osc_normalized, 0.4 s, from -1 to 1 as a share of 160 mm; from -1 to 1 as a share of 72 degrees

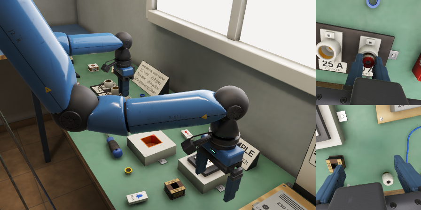R 487 -451 121, 0 0 -100, 0 -100 0, 94. L 556 192 58, 0 0 -100, 0 -100 0, 22. Base. Camera 73 -800 635, 48 72 -50, 84 -53 4

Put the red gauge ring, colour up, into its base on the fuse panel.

[0.000, 0.000, 0.000, 0.000, 0.000, 0.000, -1.00, 0.001, -0.001, -0.022, 0.000, 0.002, 0.000, 0.17, 0.000, 0.000, 0.000]
